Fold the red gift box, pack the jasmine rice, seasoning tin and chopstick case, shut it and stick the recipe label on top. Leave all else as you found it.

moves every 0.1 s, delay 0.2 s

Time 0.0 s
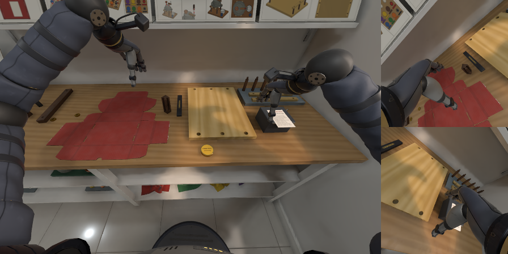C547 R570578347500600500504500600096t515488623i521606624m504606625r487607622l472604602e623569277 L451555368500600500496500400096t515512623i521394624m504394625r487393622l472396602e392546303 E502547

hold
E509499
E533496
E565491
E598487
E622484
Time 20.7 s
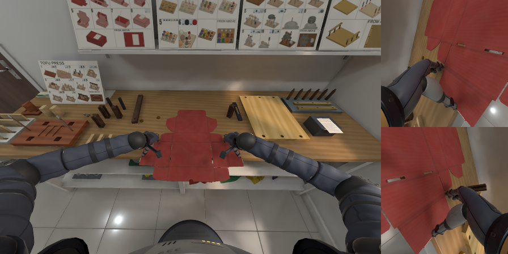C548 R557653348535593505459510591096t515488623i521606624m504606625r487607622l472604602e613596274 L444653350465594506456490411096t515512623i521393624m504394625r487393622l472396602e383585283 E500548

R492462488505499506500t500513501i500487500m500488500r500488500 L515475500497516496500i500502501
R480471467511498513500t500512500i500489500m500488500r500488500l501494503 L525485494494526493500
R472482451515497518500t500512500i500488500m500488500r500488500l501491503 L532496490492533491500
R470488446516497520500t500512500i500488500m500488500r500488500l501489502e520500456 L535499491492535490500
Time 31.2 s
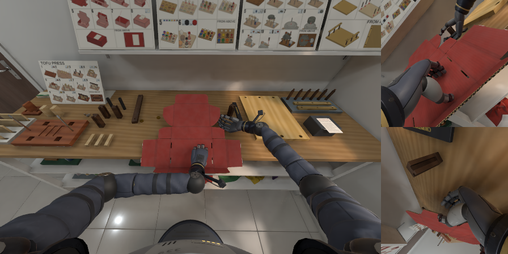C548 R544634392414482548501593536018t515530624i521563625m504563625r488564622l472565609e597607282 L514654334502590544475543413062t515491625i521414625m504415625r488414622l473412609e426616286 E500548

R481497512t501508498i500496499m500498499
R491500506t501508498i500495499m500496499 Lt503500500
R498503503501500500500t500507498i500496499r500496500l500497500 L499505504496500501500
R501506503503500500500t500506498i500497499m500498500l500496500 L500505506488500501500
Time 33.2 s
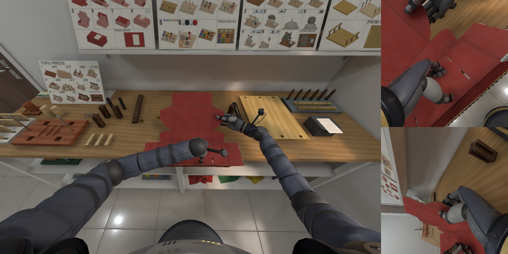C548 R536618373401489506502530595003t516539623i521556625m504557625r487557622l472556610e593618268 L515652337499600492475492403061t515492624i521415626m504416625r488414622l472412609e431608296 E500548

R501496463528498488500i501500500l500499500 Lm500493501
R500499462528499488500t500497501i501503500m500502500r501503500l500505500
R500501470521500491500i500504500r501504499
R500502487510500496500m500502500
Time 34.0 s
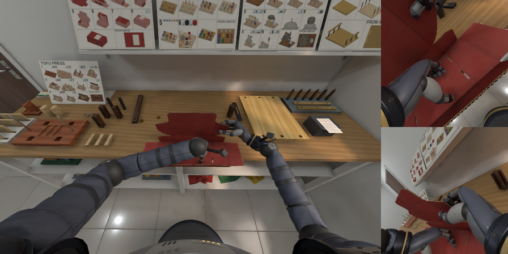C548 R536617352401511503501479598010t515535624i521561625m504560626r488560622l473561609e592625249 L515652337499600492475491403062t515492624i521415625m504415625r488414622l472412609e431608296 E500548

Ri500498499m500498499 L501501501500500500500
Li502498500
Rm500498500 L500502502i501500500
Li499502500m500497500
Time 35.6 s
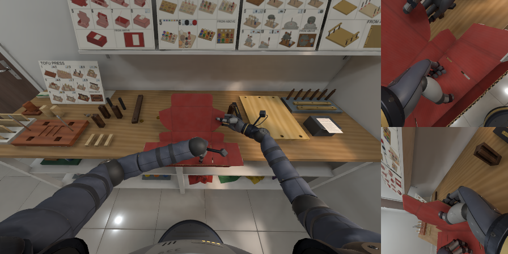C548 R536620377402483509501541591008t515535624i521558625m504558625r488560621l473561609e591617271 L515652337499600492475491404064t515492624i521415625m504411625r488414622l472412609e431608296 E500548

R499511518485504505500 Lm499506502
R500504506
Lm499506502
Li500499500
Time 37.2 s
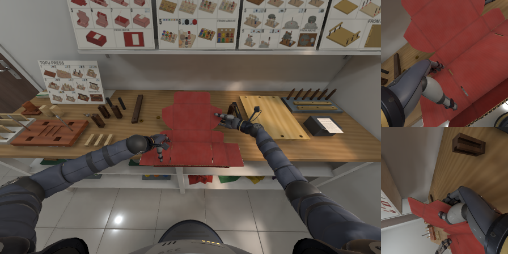C548 R536625386404477519501561579009t515535624i521559625m504559625r488560621l473561609e589614277 L458647342517598498482501402096t515513623i521394624m504394625r487393622l472396602e380592271 E500548

R500498496503499499500 L472523499501499498500e490495484
R501490484514497494500 L488524500e499504494
R501483472524495490500 L497519502e503507499
R501482465528494488500 L500515499e504506501
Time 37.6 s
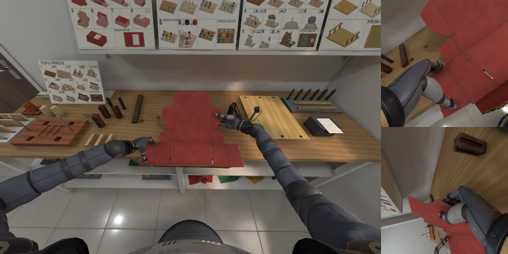C548 R536623383403480515502554584009t515535624i521559625m504559625r488560621l473561609e590615275 L444653343522598500484504401096t515513623i521394624m505394625r487393622l472396602e374588263 E500548

R499486464528495487500 Lm499498501
R498491465528497486500i500499500 Lt500498501
R499495463529498487500e503512466 Lm498497501
R499499461529498489500e496515464
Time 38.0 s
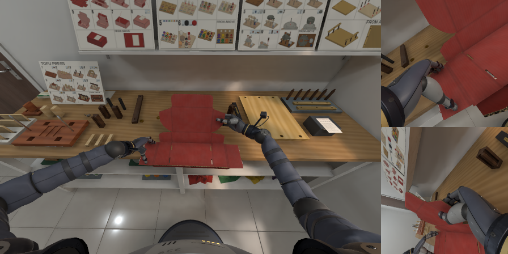C548 R535617367400496503503515599009t515535624i521560626m504559626r488560621l473561609e593620263 L444654344522598502484505401096t515514622i521394624m505396625r487393622l472396602e373589264 E500548

R499503460530499491500e485518463
R498509461530498493500 Lm497496501
R498514462530495495500i500498499 Lt500497501
R498519465530492495500 Lm497496501
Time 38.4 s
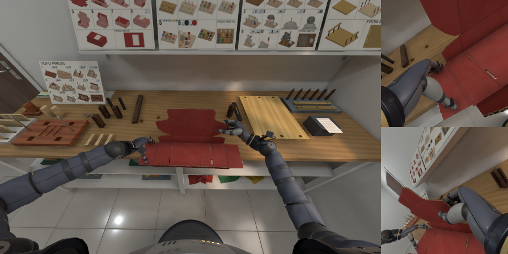C548 R535618349401511503500470595010t515535624i521560626m504559626r488560621l473561609e588627247 L444654344522598502484506401096t515513623i521394624m505395625r487393622l472396602e373589264 E500548

R498522468529489494500i500497499 Lm497496501
R499525471528489492500 Lm497495501
R499524476525490493500
R499515488514494496500 Lm497495500
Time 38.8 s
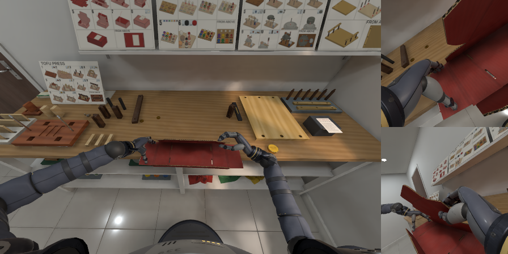C548 R535627334402521497484433572009t515535624i521559625m504559626r488560621l473561609e581630243 L444653344522598502484506402096t515513623i521394624m504395625r487393622l472396602e373589264 E500548

R499502503500499500500 Lt501498501
R499487520484505505500
R499478532472509508500 Lm497494500
R500477539467511508500e514495503
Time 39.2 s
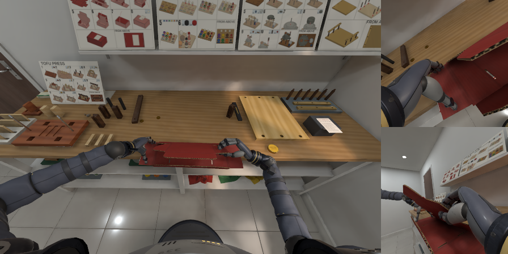C548 R535628333402521496482431570008t515535624i521558625m504559625r488560621l473561609e580630243 L444653344522598502484506402096t515512623i521394624m504395625r487393622l472396602e373589264 E500548

R500480542466511507500e522491510
R500484547465508504500i499500501
R499488551464505502500
R499495553464503500500
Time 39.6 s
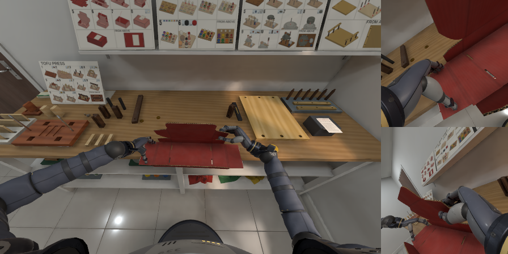C548 R535618350401511502499472596008t515535624i521558625m504559625r488560621l473561609e589626249 L444653344522598502483506402096t515512623i521394624m504394625r487393622l472396602e373589264 E500548

R500502554463501500500i500500499
R501509554463501500500 Lm497494499
R501511547468501499500i501501500 Lt502497501
R501507528481501498500
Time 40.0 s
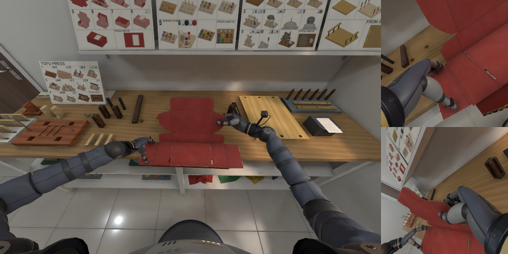C548 R535618372400509498500525597008t515535624i520558625m504559625r488560621l473561609e598613271 L444653344521598502483506402096t515512623i521394624m504394625r487393622l472396602e373589264 E500548

R500503510
Lm498497501
hold
Lm498499501
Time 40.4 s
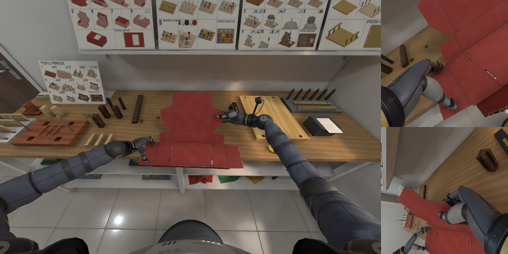C548 R536619378401510497501540591009t515535624i521559626m504559625r488560621l473561609e598608278 L444653344521598501483505402096t515513623i521394624m504391624r487393622l472396602e373589265 E500548

hold
R499502504 Lt501496501m498499501
R498502504 Lm498500501
hold
Lt501495501m498501501
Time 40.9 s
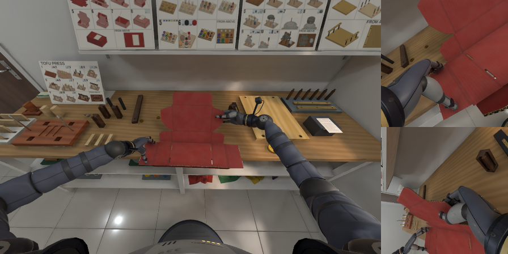C548 R536619378401510497501540592009t515535624i521559626m504559625r488560621l473561609e597608279 L444653344521598501483505402096t515513623i521394624m504391625r487393622l472396602e373589264 E500548

hold
Lt501494502m498502501
hold
Lt501493502m499503501
Lt501492502
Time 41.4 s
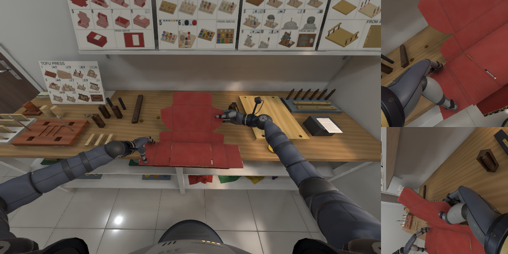C548 R535619378401510497501540592009t515535624i521559626m504559625r488560621l473561609e597608279 L444653344521598501483505402096t515513622i521394624m504391625r487393622l472396602e373589264 E500548

Lm499503502
hold
Lt501493501m498504502
Lt501494501m498505502
hold
Lm498506502
Lm498507502
Lt500495501
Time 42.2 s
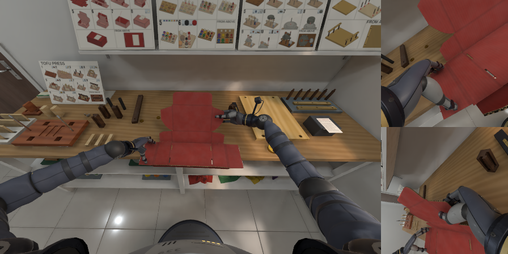C548 R535619378401510497501540592009t515535624i521559626m504559625r488560621l473561609e597608279 L444653344521598501483505402096t516514622i521394624m504391625r487393622l472396602e373589264 E500548

Lm498508502
hold
Lm499508502
Lm499509502
hold
Lm498510502
hold
hold
Lm498511502
Lt499494501
hold
hold
Lm499512502
L500514498
hold
Lm499513502
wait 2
Lm499514502
Rt500494500i500506500m500506500r500506500l500506500
Rt500485500i500514500m500515500r500511500l500514500 Lt498493501
Rt500485500i500514500m500514500r500511500l499514500
Rm500509500r500510500l500509500 Lm499514502
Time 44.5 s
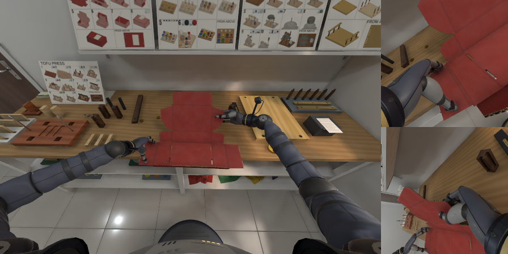C548 R535619378401510497501540592015t515532624i521562626m504562625r488563621l473565609e597608278 L444653344521598502484505402096t515514622i521394624m504392625r487393622l472396602e373589264 E500548

Lt498493502m499515502
hold
hold
Lm499514503
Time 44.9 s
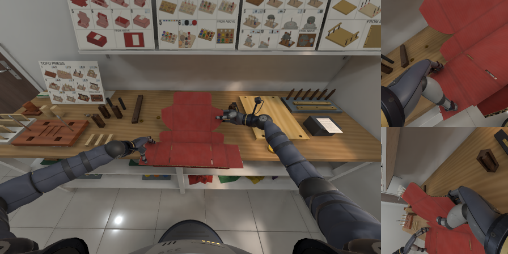C548 R535619378401510497501540592040t515519624i521574626m504574625r488575621l472577609e597608278 L444653344521598502484505401096t515515621i521394624m504393625r487393622l472396602e374589264 E500548

Lm499514503
hold
R504501502 Lt498493501
R515500502499501500500
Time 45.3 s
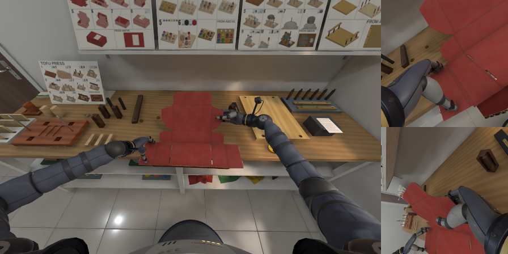C548 R535619378401510497501540592040t515519624i521574626m504574625r488575621l473577609e597608278 L444653344521598502484506401096t515514622i521394624m504393625r487393622l472396602e374589264 E500548

R524500501498501500500
R527500500498501500500
R527500500498501500500 Lm499516502
R527499501
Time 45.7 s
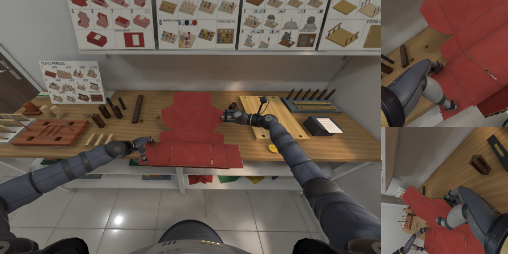C548 R544619378400510498502542591040t515519624i521574626m504574625r488575621l473577609e600607277 L444653344521598502484505401096t515514622i521394624m504393625r487393622l472396602e373589264 E500548

R525502500499501500500
R520506499
R514511497501498494500 Lm499516502
R504511494505491481500
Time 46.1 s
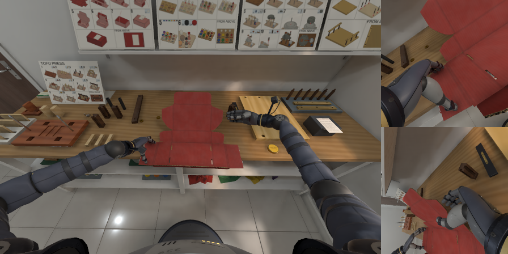C548 R555619377400510499504543590040t515519624i521574626m504574625r488575621l473577609e604606275 L444653344521598502484505401096t515514622i521394624m504393625r487393622l472396602e373589264 E500548

R498510493508487470500e515480507
R495509492510485466500e515477508
R495510492510485465500 Lm499516502
R494509492510485465500 Lm499517502
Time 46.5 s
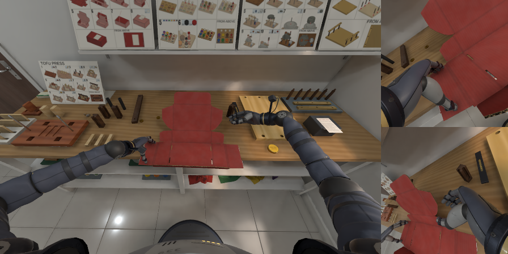C548 R556625373412546487502532595040t515519624i521574626m504574625r488575621l473577609e609599277 L444653344521598502484505401096t515514622i521394624m504393625r487393622l472396602e373589264 E500548

R493510491510484465500
R492513490510484464500
R490518491509486468500
R487526494507490476500
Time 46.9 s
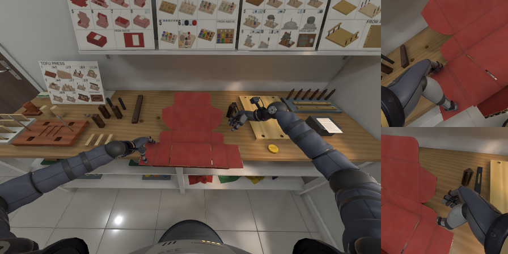C548 R555631368453586481493518598040t515519624i521574626m504574625r488575621l473577609e611592280 L444654344521598502484505401096t515514622i521394624m504393625r487393622l472396602e373589264 E500548

R485532495504493484500
R484533494 Lm500517502
R487528490501499498500
R491519481
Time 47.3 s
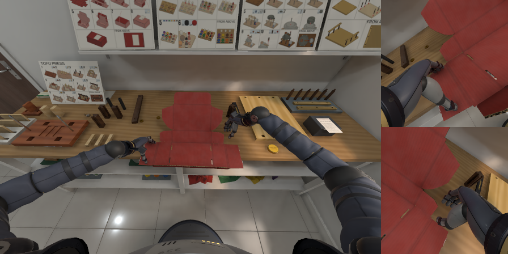C548 R551644364478596483486514598040t515519624i521574626m504574625r488575621l473577609e608595281 L444654344521598502484505401096t515514622i521394624m504393625r487393622l472396602e374589264 E500548

R495510472
R495504469501500500500 Lt497493501
R492502469502500501500
R487500471503500501500
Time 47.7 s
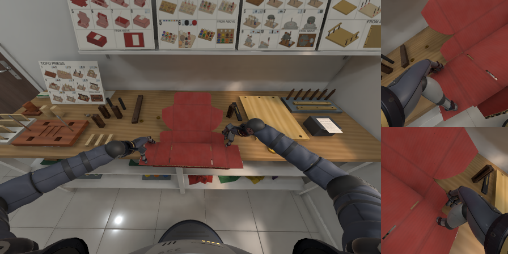C548 R548649354478596485486512598041t515519624i521575626m504574625r488575621l473577609e612598274 L444654344521598502484505401096t515514622i521394624m504393625r487393622l472396602e373589264 E500548

R482498476504500500500
R476494483505500499500 Lt497493502
R471492490506500499500i500499499 Lm499517503
R469491499507500498500e487510508 Lt498493502
